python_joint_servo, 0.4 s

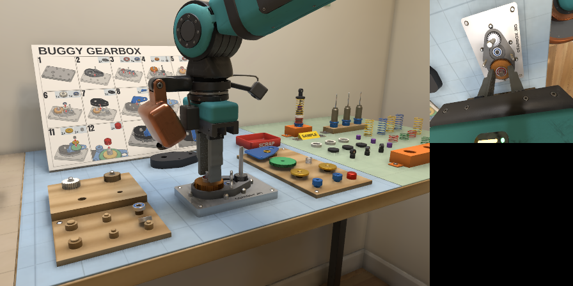R joints -2 -14 125 0 69 -67, 492 17 853, 0 0 -100, -93 36 0, 28. Camera 132 411 1044, 64 -73 -26, -75 -66 0
arm.servo_j([-0.039, -0.243, 2.173, -0.001, 1.210, -1.162])
arm.gripper.move(0.028)

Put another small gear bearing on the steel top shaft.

arm.servo_j([-0.060, -0.258, 2.084, -0.001, 1.317, -1.319])
